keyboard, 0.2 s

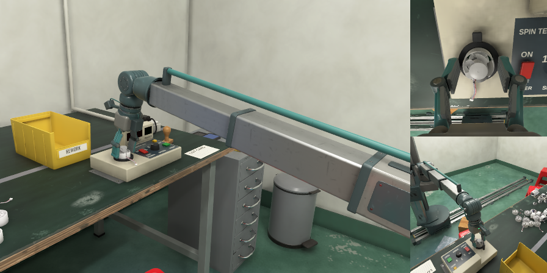R -237 402 1036, -19 97 13, 57 0 82, 54. Base. Camera 473, 1 31 95, 100 -5 0

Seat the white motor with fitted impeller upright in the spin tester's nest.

> r15 z12
